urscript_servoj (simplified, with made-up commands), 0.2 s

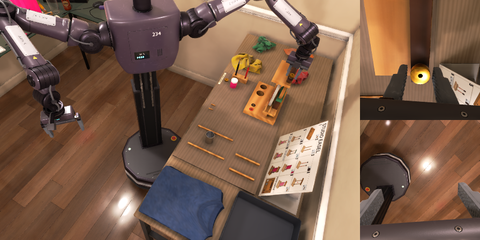R joints 12 118 -19 129 -68 17 125, 321 -400 1159, 0 0 -100, 0 -100 0, 110. L joints -4 119 -51 73 -41 43 28, 248 737 1127, 1 0 -100, 78 62 1, 37. Torso joints 900. Base. Camera 999 -154 2000, -57 21 -80, 30 95 3
right: servoj([0.2100, 2.0598, -0.3399, 2.2596, -1.1784, 0.3022, 2.1808])
right: rq_move(0)
left: servoj([-0.0707, 2.0852, -0.8860, 1.2755, -0.7210, 0.7425, 0.4959])
left: rq_move(170)
set_torso([0.900])
set_base([0.000, 0.000, 0.0000])

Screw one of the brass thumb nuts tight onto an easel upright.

left: servoj([0.0127, 2.0285, -0.8459, 1.2379, -0.8838, 0.6812, 0.8382])
set_base([0.000, 0.000, 0.0002])
